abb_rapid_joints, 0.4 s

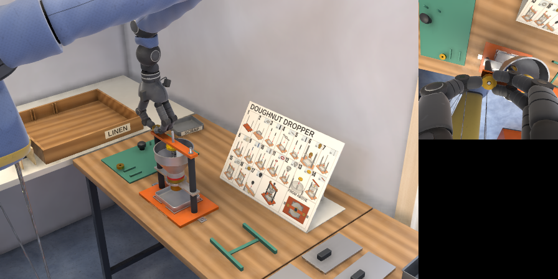R joints 107 25 -125 121 -60 0 -97, 613 -93 243, 0 -2 -100, 14 -99 2, 17, tips 0 -22 158, 15 17 159, -15 18 160. Torso joints 888. Base. Camera -269 -1366 1036, 58 66 -48, 74 -67 -3
MoveAbsJ [106.9,25.2,-124.9,120.9,-60.2,-0.4,-97.1], vmax, fine, tool0;
g_MoveTo 16.8;
Set_thumb [0.0,-21.7,157.9];
Set_index [15.2,17.4,159.2];
Set_middle [-15.2,18.0,159.6];
Set_torso [887.9];
Set_base [0.0,0.0,0.0];

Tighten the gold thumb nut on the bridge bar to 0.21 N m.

MoveAbsJ [104.6,26.6,-121.4,120.8,-63.6,-1.3,-52.6], vmax, fine, tool0;
g_MoveTo 1.8;
Set_thumb [0.0,-14.4,153.9];
Set_index [15.2,11.8,156.4];
Set_middle [-15.2,10.8,156.6];
Set_torso [887.1];
